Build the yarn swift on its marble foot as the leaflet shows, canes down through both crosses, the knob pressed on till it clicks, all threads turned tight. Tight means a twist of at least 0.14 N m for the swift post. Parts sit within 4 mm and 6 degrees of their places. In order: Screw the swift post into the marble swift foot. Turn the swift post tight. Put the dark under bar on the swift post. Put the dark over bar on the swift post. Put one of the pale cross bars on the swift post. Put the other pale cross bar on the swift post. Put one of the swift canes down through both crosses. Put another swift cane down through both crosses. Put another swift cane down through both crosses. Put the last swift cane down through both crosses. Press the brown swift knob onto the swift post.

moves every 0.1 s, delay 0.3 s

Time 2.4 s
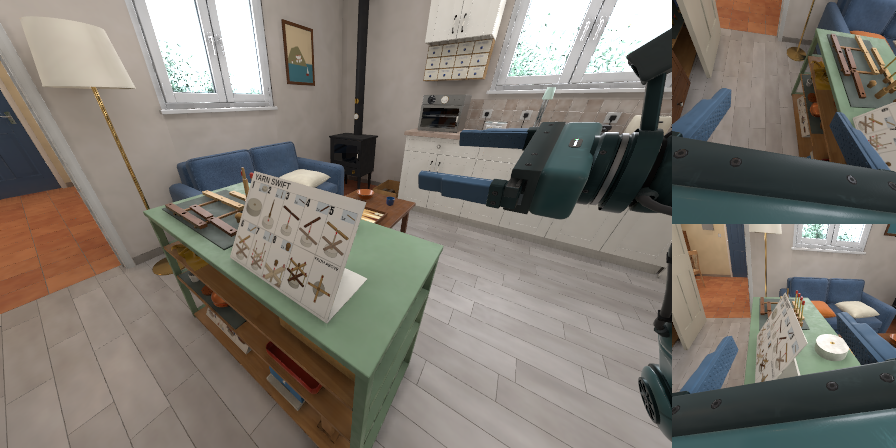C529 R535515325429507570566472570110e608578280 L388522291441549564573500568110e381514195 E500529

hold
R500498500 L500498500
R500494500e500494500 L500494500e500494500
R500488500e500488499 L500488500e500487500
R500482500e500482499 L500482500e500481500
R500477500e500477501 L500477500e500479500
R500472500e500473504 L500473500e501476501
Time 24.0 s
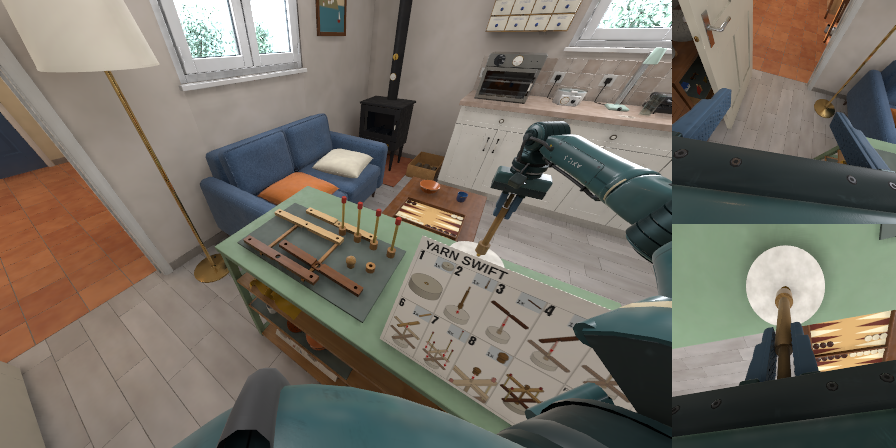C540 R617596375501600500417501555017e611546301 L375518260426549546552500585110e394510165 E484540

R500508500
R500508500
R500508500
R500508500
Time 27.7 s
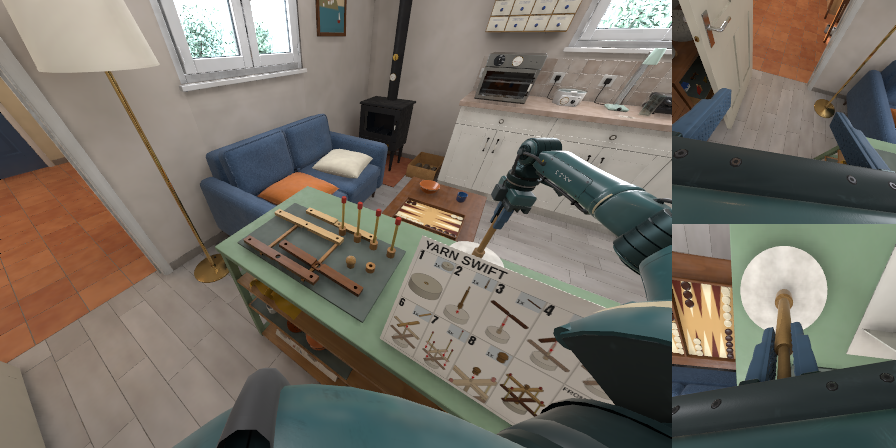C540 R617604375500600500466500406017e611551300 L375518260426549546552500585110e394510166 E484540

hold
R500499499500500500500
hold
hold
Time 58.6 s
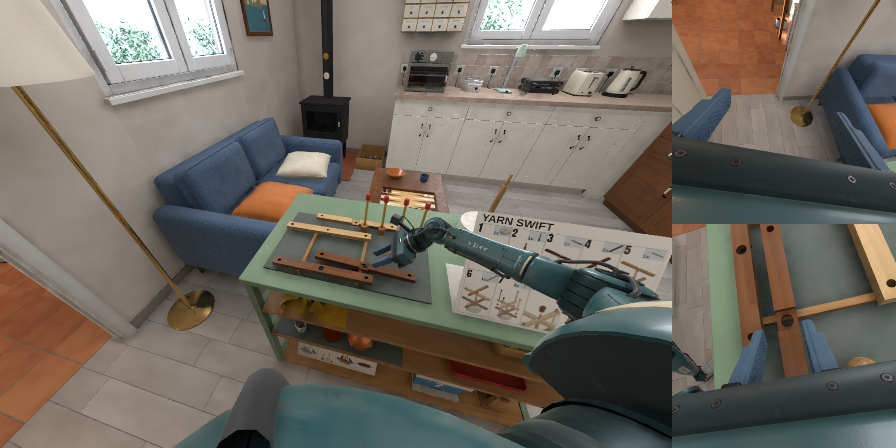C540 R531638371434573518526500596040e602577297 L375517260426549546552500585110e394510165 E484540

R500514499
R500509500
R501506500
R500503500
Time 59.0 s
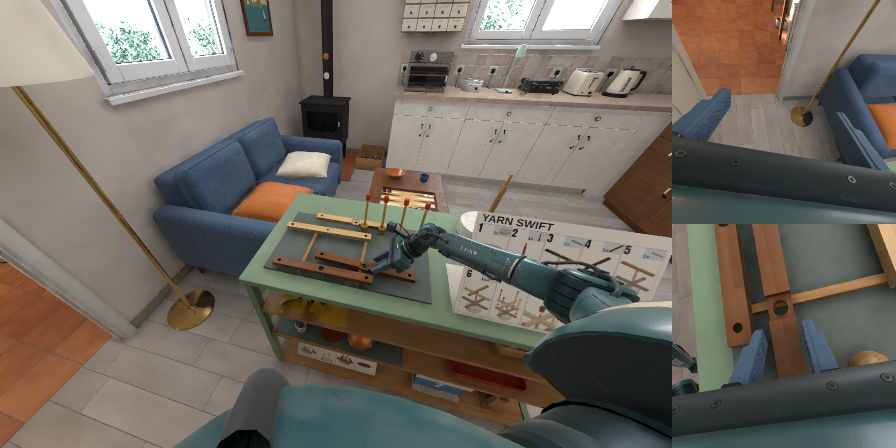C540 R532645371438576517526500596040e599579298 L375517260426549546552500585110e394510165 E484540

hold
hold
R500500500500501500460
hold
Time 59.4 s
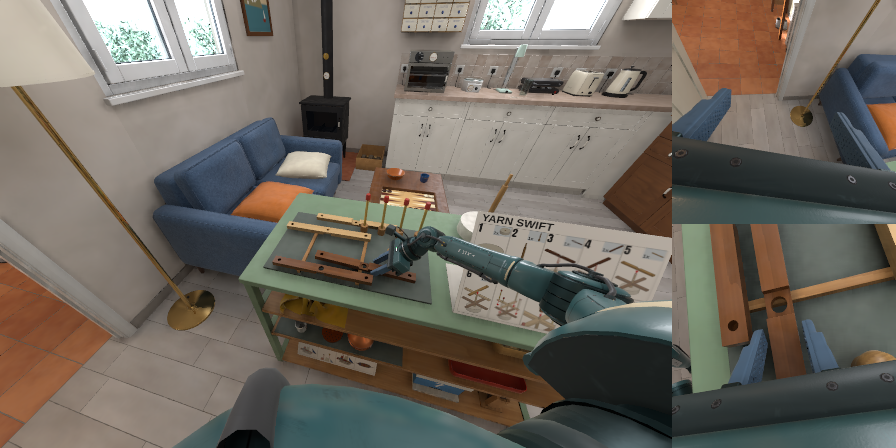C540 R532648371438577517526500596040e598580298 L375518260426549546552500585110e394510165 E484540

hold
hold
hold
hold
R500499500
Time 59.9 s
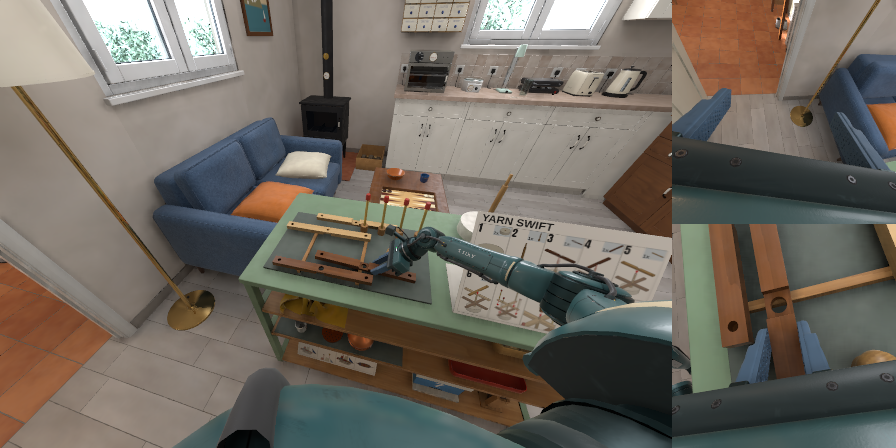C540 R532648371438576518527500596030e598580298 L375518260426549546552500585110e394510165 E484540

R500494500
R500486501
R503473503
R506461504
R510453505
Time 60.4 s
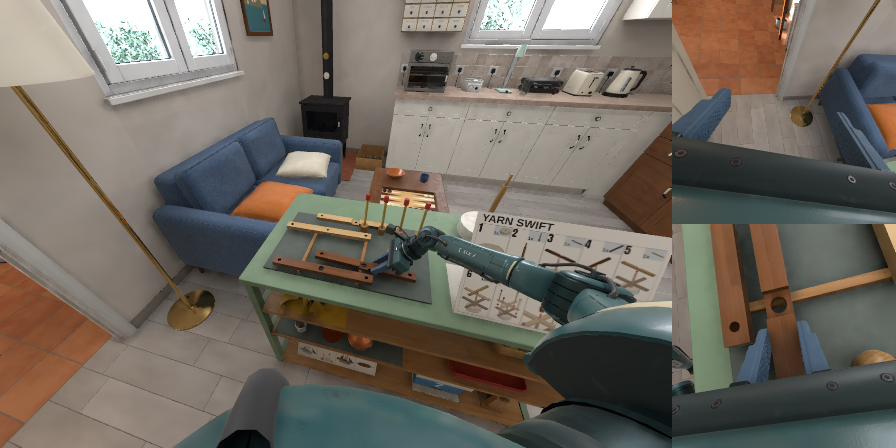C540 R532646371438577518527500596029e598580298 L375518260426549546552500585110e394510165 E484540

R514450505
R518448502
R521449498500499500500
R522450496
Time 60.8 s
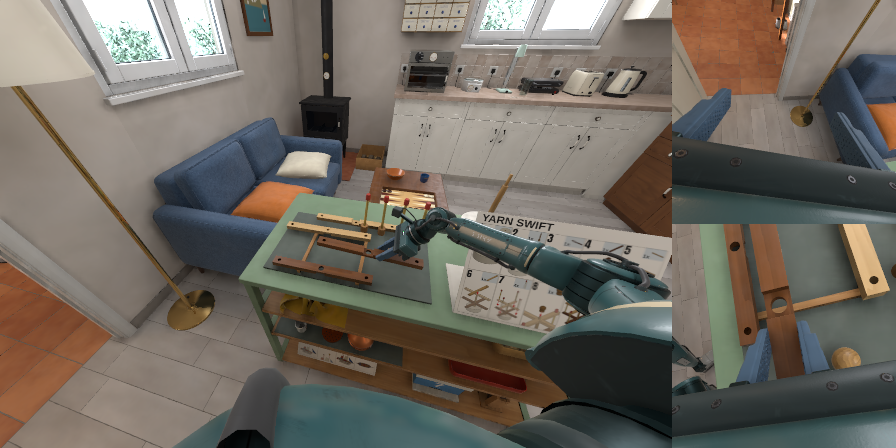C540 R535629373438577518527500596029e604573298 L375518260426549546552500585110e394510165 E484540

R522450494
R522450493
R523450493499500500500
R523451493
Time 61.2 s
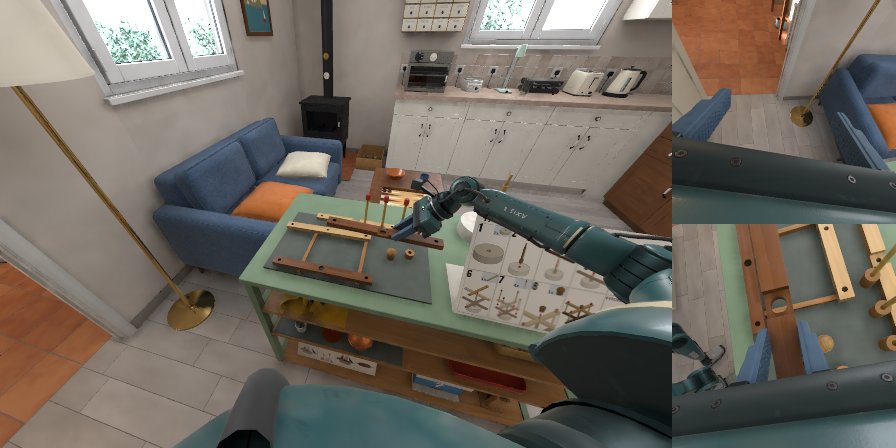C540 R543610372438577518527499596029e611563295 L375518260426549546552500585110e394510165 E484540

R524450493
R526453492500500500500
R526456492
R521466493
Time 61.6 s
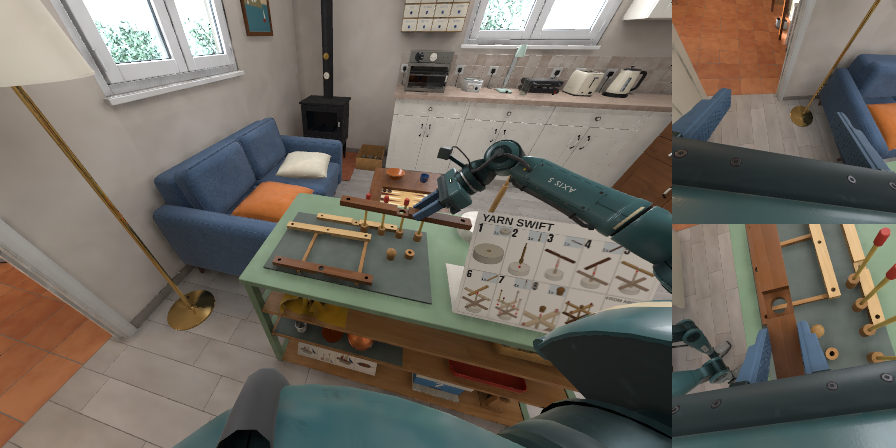C540 R554586368438577517527500596029e617554291 L375518260426549546552500585110e394510165 E484540

R515477495
R507489498
hold
hold
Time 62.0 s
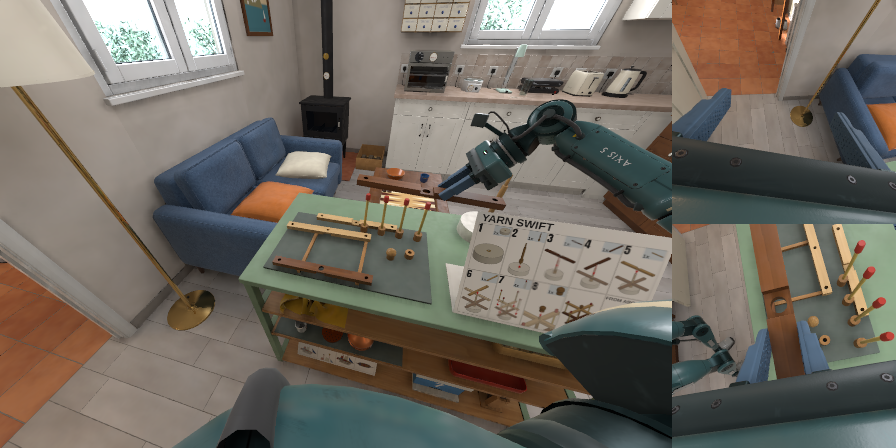C540 R564569365438577517527500596029e621547287 L375518260426549546552500585110e394510165 E484540

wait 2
B496498504
B490494511
B483489519
B476484527
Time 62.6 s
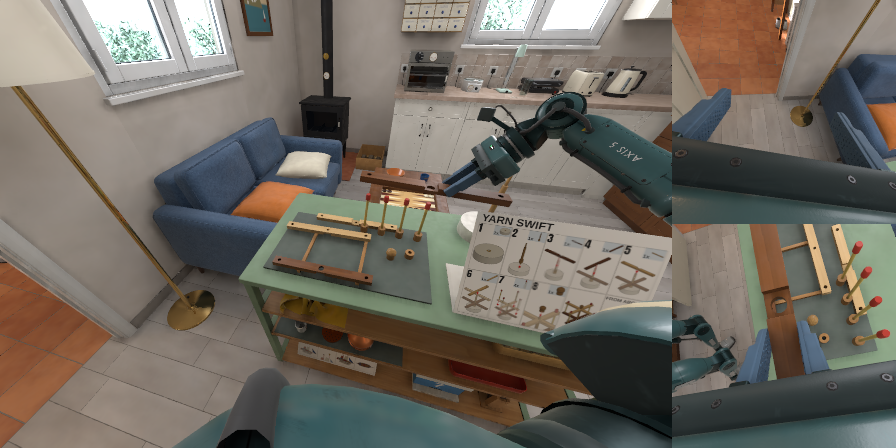C540 R565567365438577517527500596029e621546287 L375517260426549546552500585110e394510165 E484540

B469480534
B463476541
B458473547
B453469553
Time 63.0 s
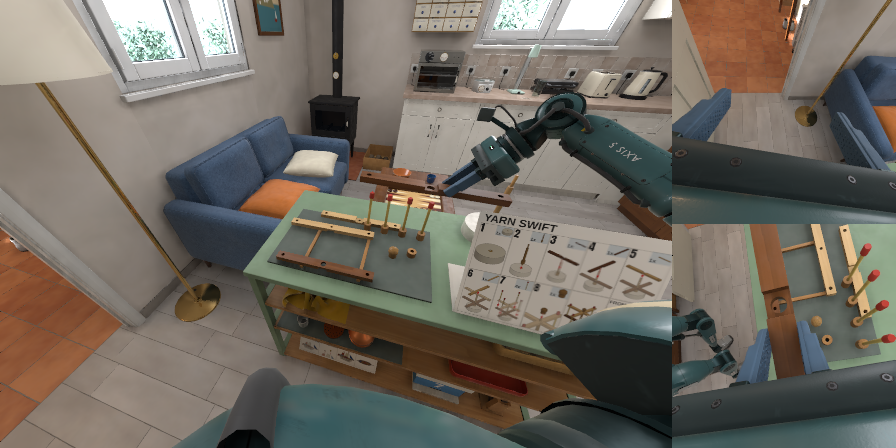C540 R565568365438577517527500596029e621546286 L375518260426549546552500585110e394510165 E484540

B449466557
B446463561
B444462564
B442460567
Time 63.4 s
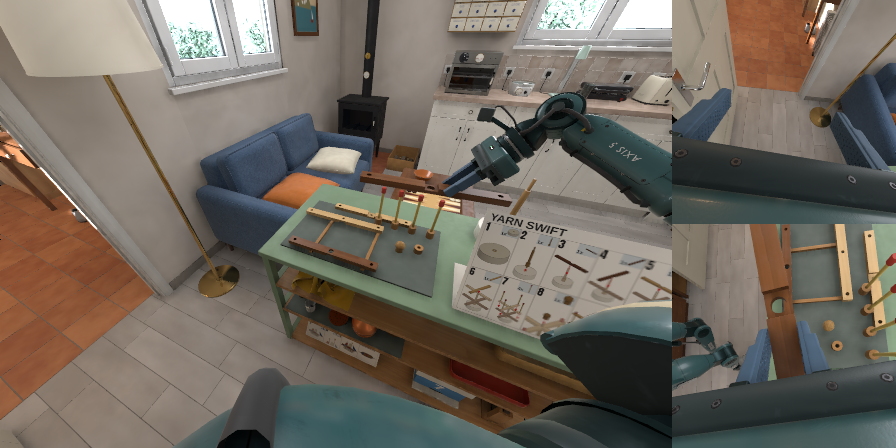C540 R565568365438577517527500596029e621546287 L375518260426549546552500585110e394510165 E484540

B441459568
B440459568
B441460566
B443461565
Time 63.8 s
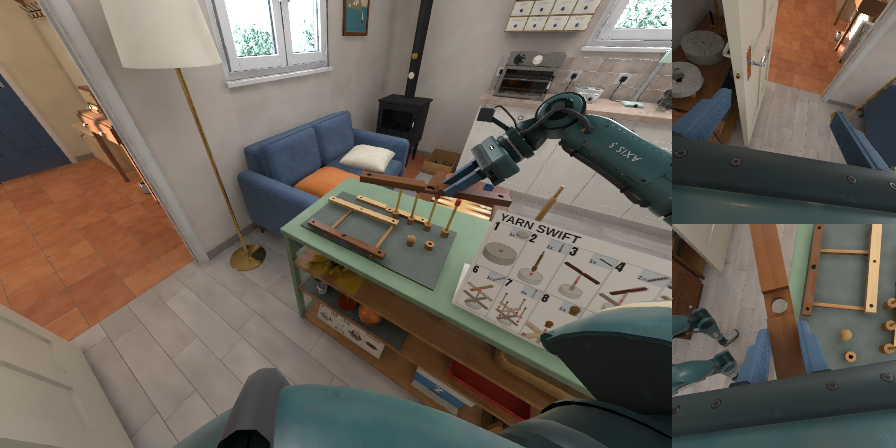C540 R565567365438577517527500596029e621546287 L375518260426549546552500585110e394510165 E484540

B445463563
B448465560
B452468554
B456471549
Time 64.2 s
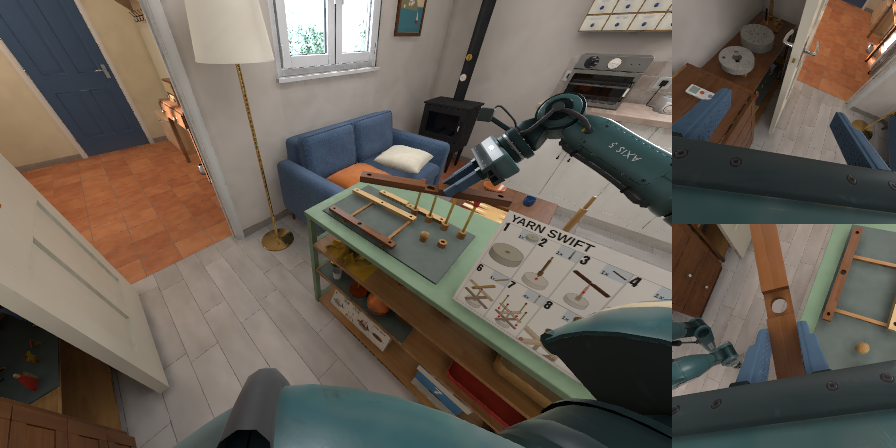C540 R565567365438577517527500596029e621546287 L375518260426549546552500585110e394510166 E484540

B462475543
B468479536
B474483530
B480488522
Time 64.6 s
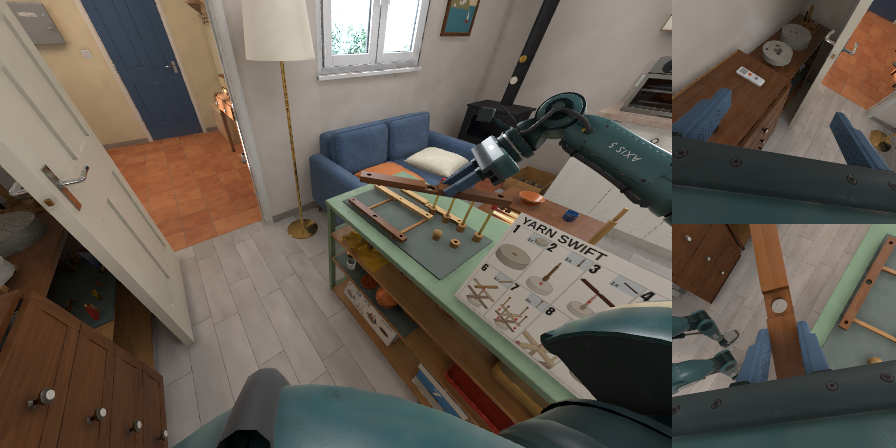C540 R565568365438577517527500596029e621546287 L375517260426549546552500585110e394510165 E484540

B487492514
hold
B497499503
B494499505
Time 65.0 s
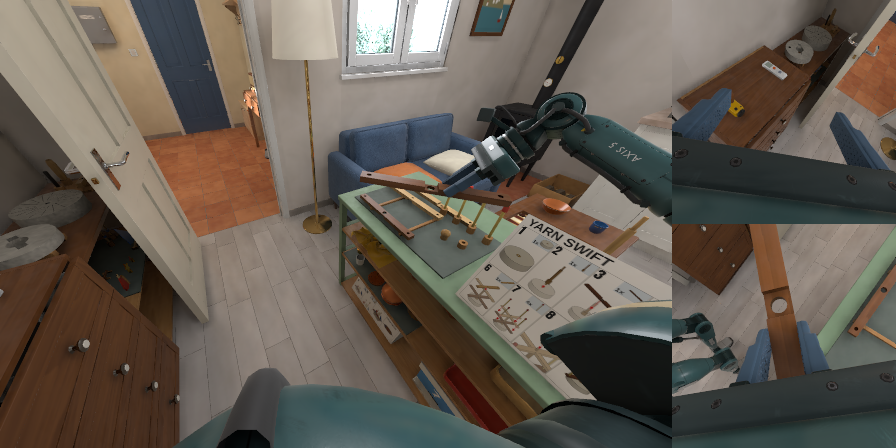C540 R565568365438577517527500596029e621546287 L375517260426549546552500585110e394510166 E484540

B487496510
B480494515
B475492520
B470491524
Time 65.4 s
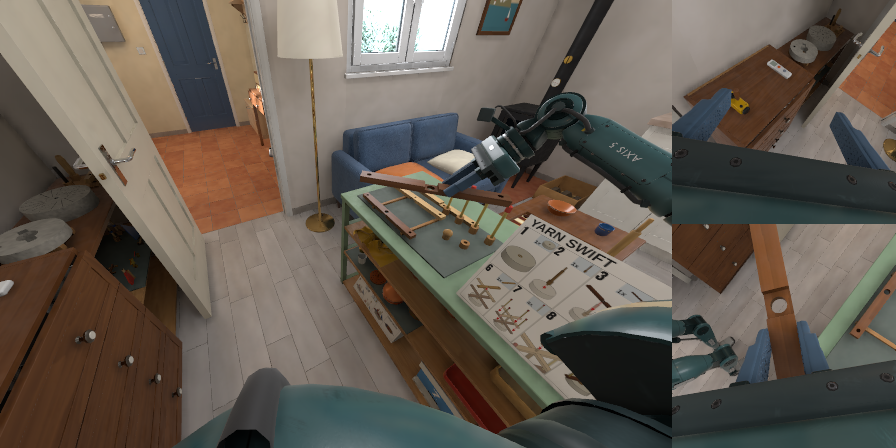C540 R565568365438577517527500596029e621546286 L375518260426549545552500585110e394510165 E484540

B465489528
B460487531
B456485535
B452484538
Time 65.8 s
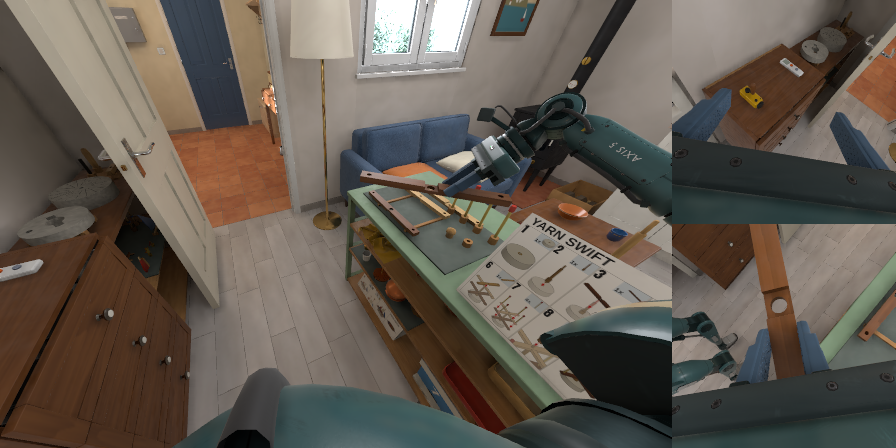C540 R565568365438577517527500596029e621546286 L375518260426549546552500585110e394510165 E484540

B448483542
B444481545
B441480548
B438478550
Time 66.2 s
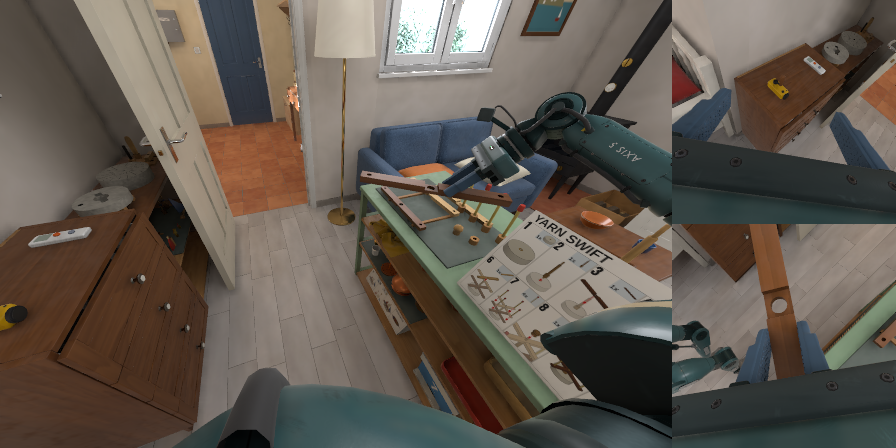C540 R565568365438577517527500596029e621546287 L375518260426549546552500585110e394510165 E484540

B435477553
B434477554
B432477555
B430476556
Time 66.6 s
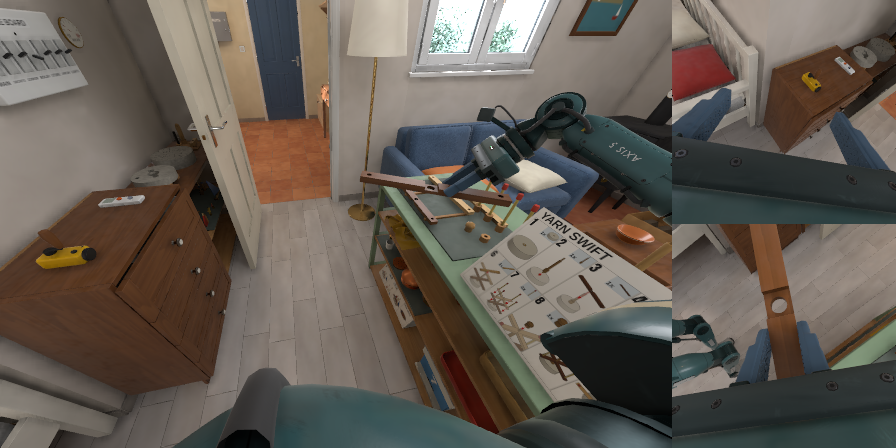C540 R565568365438577517527500596029e621546286 L375518260426549546552500585110e394510165 E484540

B430475557
B429474558
R501500500 B429475557
B429476556
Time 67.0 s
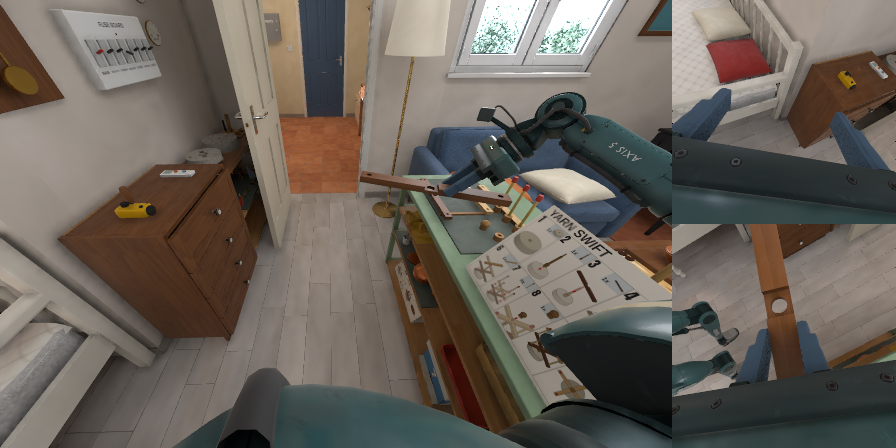C540 R565568365438577517527500596029e621546287 L375518260426549546552500585110e394510165 E484540

B431476556
B433476555
B433477554
B435478552
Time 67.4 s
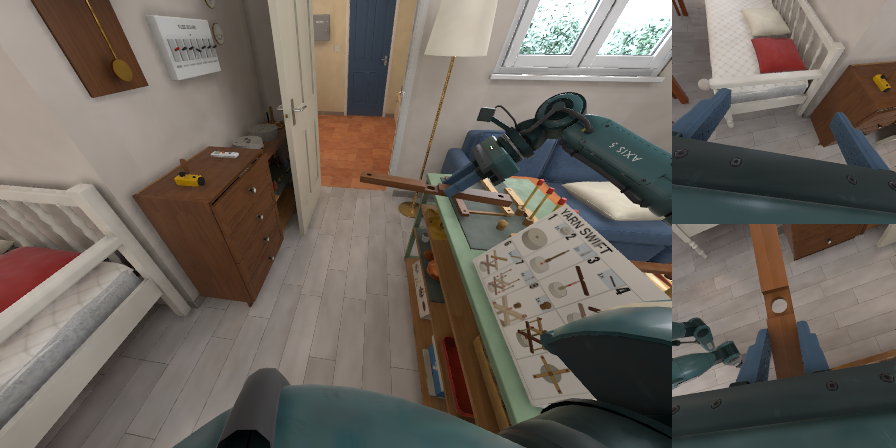C540 R565568365438577517527500596029e621546287 L375518260426549546552500585110e394510165 E484540

B438479550
B441480548
B445481544
B448482541
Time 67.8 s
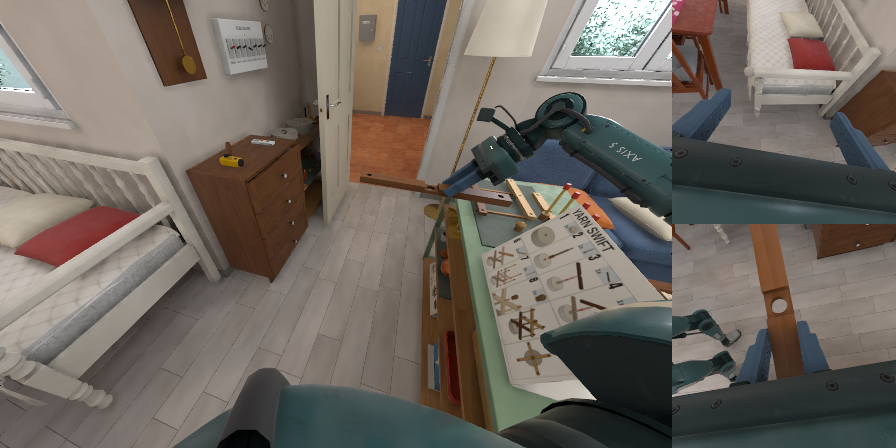C540 R565567365438577517527500596029e621546287 L375517260426549546552500585110e394510165 E484540

B453484538
B457486535
B462488531
B467490527
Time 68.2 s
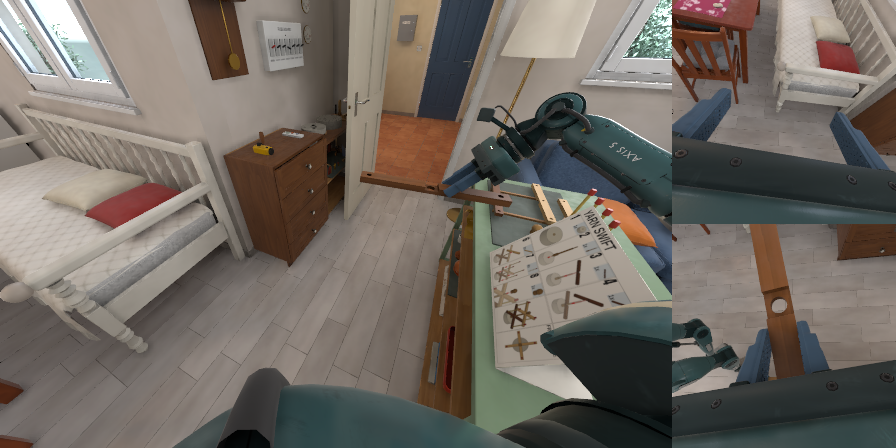C540 R565567365438577517527500596029e621546287 L375517260426549546552500585110e394510166 E484540

B472491523
B477493518
B482495514
B488496510
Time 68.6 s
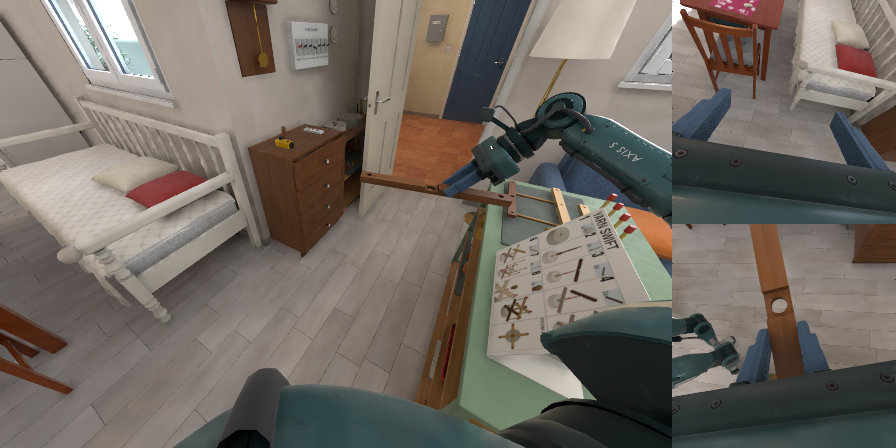C540 R565567365438577517527500596029e621546287 L375517260426549546552500585110e394510166 E484540

B493498505
B497499501
B497497500
B494493500
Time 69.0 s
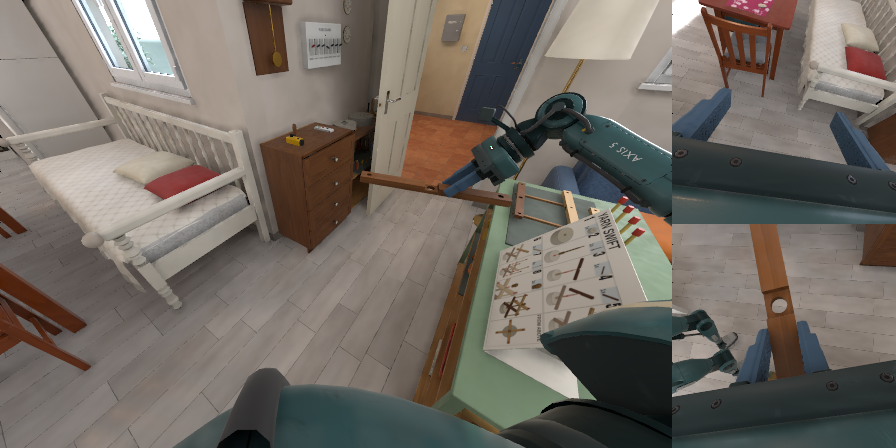C540 R565567365438577517527500596029e621546287 L375517260426549546552500585110e394510166 E484540

B489488500
B485485500
B481481500
B478478500
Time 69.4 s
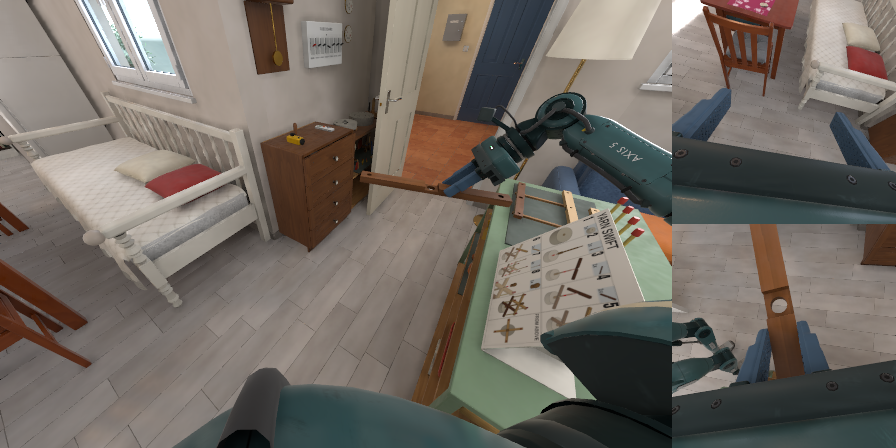C540 R565568365438577517527500596029e622546286 L375518260426549546552500585110e394510165 E484540

B475475500
B472472500
B470469500
B468467500
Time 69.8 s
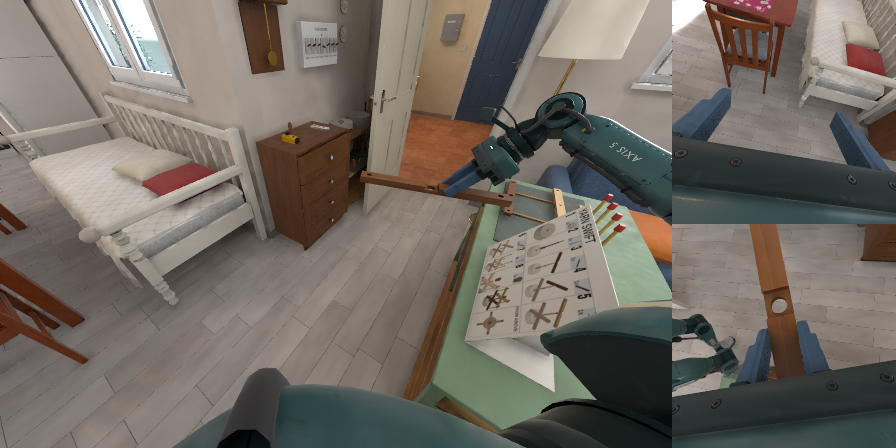C540 R565567365438577517527500596029e623546286 L375518260426549546552500585110e396510164 E484540

B466466500
B464464500
B462462500
B462461500
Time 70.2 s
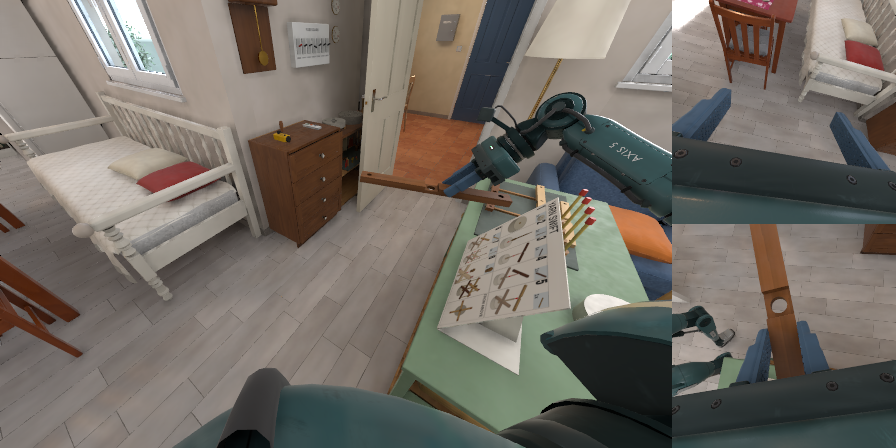C540 R565568365438577517527500596029e621546286 L375518260426549546552500585110e394510165 E484540

B461461500
B462461500
B462461500
B462461500
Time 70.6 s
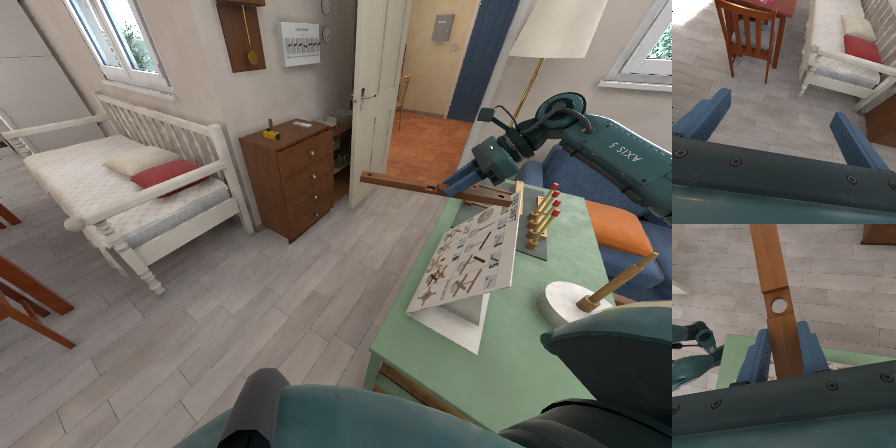C540 R565568365438577517527500596029e621546287 L375518260426549546552500585110e394510165 E484540

B463463500
B465464500
B467466500
B468468500
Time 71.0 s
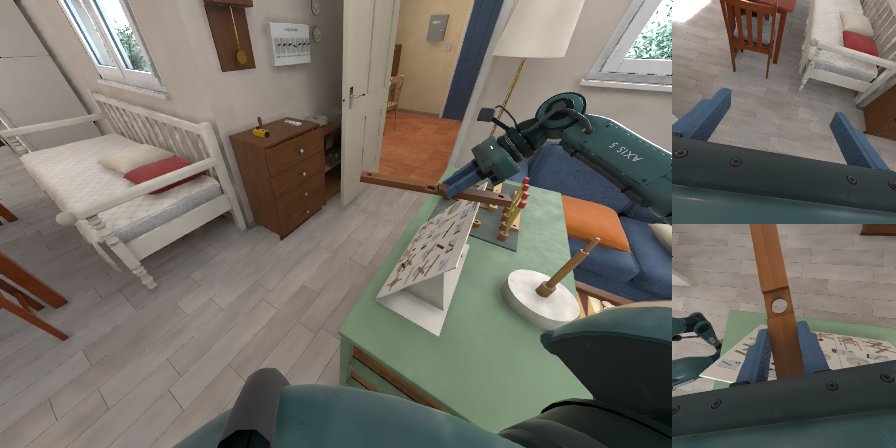C540 R565568365438577517527500596029e621546287 L375517260426549546552500585110e394510165 E484540

B470471500
B473473500
B477476500
B480479500
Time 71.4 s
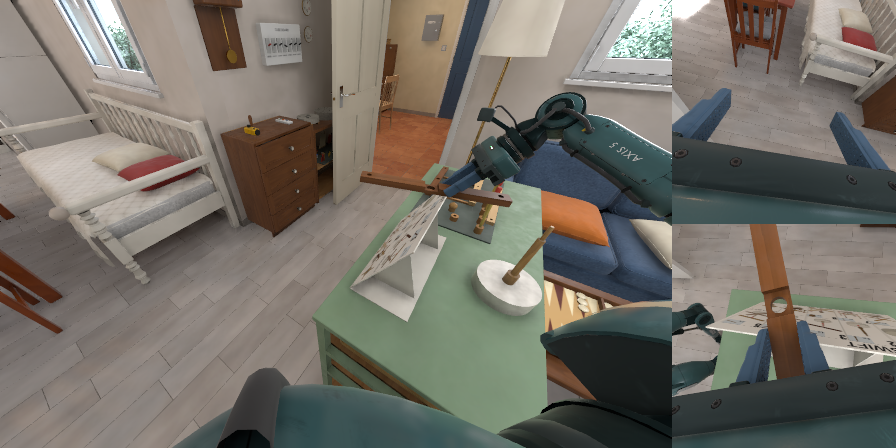C540 R565568365438577517527500596029e621546286 L375517260426549546552500585110e394510165 E484540

B483483500
B487486500
B490490500
B494494500
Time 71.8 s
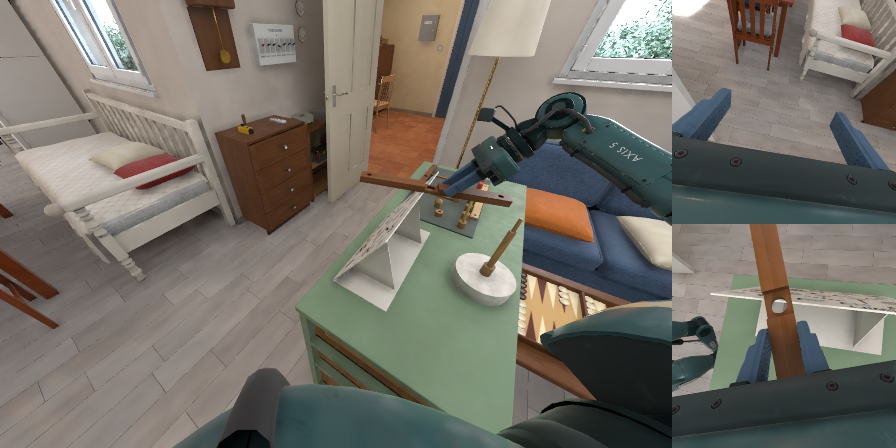C540 R565568365438576517527500596029e621546287 L375517260426549546552500585110e394510165 E484540

hold
hold
hold
hold
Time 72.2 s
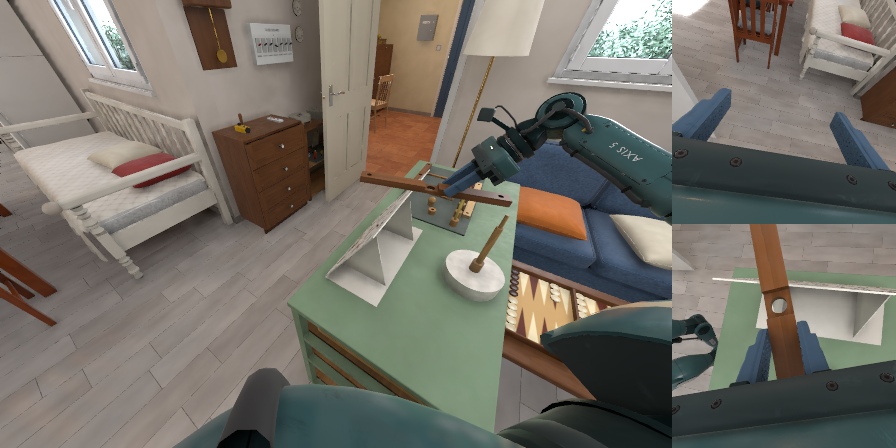C540 R565568365438576517527500596029e621546287 L375517260426549546552500585110e394510165 E484540

hold
R508501498500502500500
R518502496500504500500
R532504493500506499500
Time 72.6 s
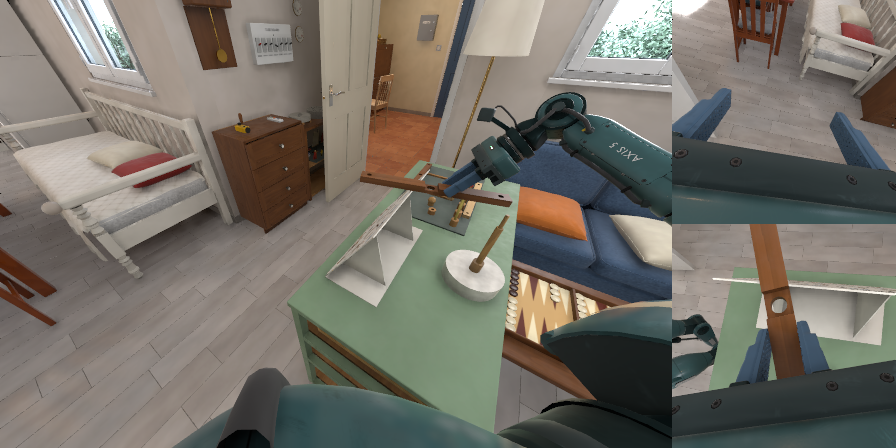C540 R565568365438577517527500596029e621546287 L375518260426549546552500585110e394510165 E484540

R544507491499507499500
R551509490499508499500
R551509490499508499500
R551509490499508498500
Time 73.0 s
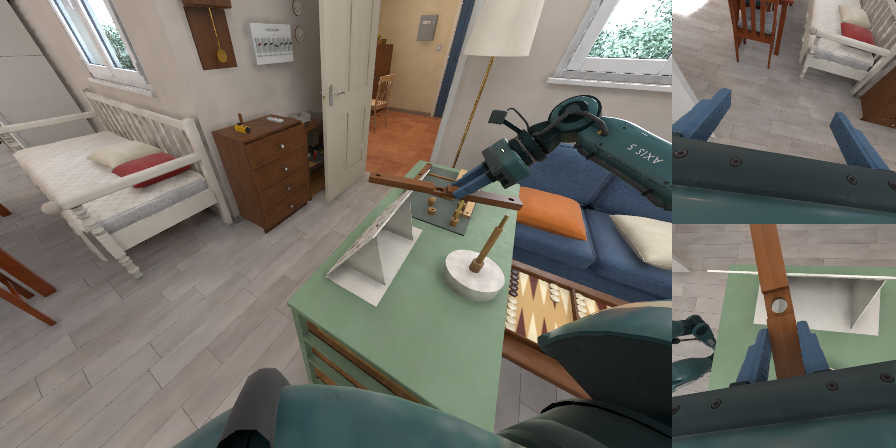C540 R572569363439577520532500595029e624543281 L375518260426549546552500585110e394510165 E484540

R550510489499508498500
R547513487500509499500
R543516485500509499500
R532515486500508498500
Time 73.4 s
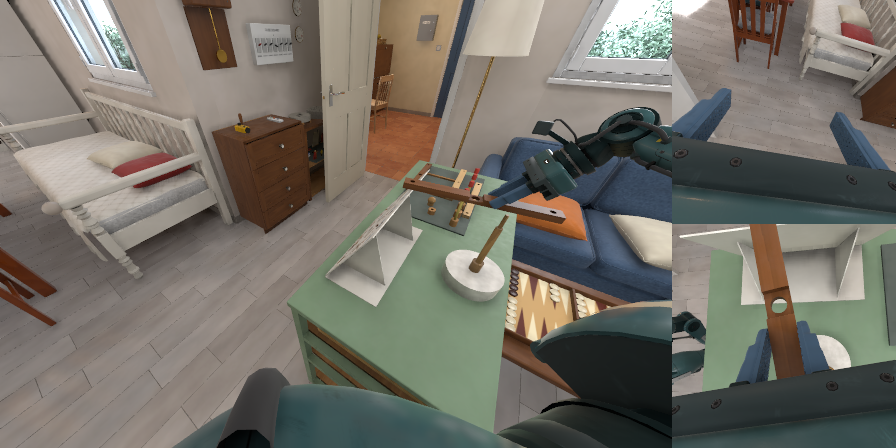C540 R594573359444578526543501590029e628534270 L375518260426549546552500585110e394510165 E484540

R520511489499506498500
R509506494
R502502498
hold
